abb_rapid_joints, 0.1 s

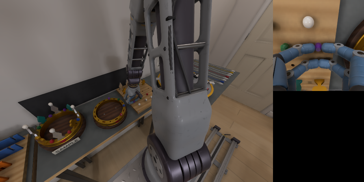R joints 18 19 136 6 20 -114, 684 -116 2, 11 0 -99, 0 100 0, 11, tips 18 -14 130, 18 14 130, -18 6 130, -18 -6 131. Torso joints 344. Camera 301 139 487, 60 -46 -65, -61 -79 0
MoveAbsJ [18.2,19.0,135.8,5.8,19.5,-113.8], vmax, fine, tool0;
g_MoveTo 11.1;
Set_thumb [18.4,-13.6,130.3];
Set_index [18.4,13.6,130.4];
Set_middle [-18.4,6.4,130.3];
Set_ring [-18.4,-5.6,130.7];
Set_torso [344.2];

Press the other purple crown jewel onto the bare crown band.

MoveAbsJ [18.2,18.9,135.8,5.8,19.6,-113.8], vmax, fine, tool0;
g_MoveTo 0.0;
Set_thumb [18.4,-7.4,126.6];
Set_index [18.4,4.0,124.9];
Set_middle [-18.4,-3.3,124.1];
Set_ring [-18.4,5.3,124.2];
